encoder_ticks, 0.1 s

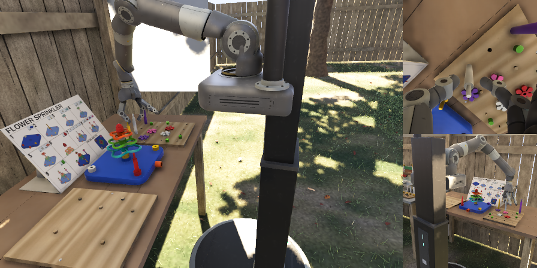R joints -7 67 -37 81 33 56 64, 667 -179 91, 0 0 -100, -57 -82 0, 36, tips 0 -31 176, 30 123 159, 0 29 178, -30 125 157. Torso joints 917. Base. Camera -104 833 559, 32 -84 -43, -94 -33 -5
1966,2809,1627,2972,2423,2689,2781,36,0,-31,176,30,123,159,0,29,178,-30,125,157,917,0,0,2048

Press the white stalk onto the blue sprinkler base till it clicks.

1971,2827,1634,2963,2433,2677,2782,27,0,-26,176,30,125,157,0,24,178,-30,124,157,917,0,0,2048
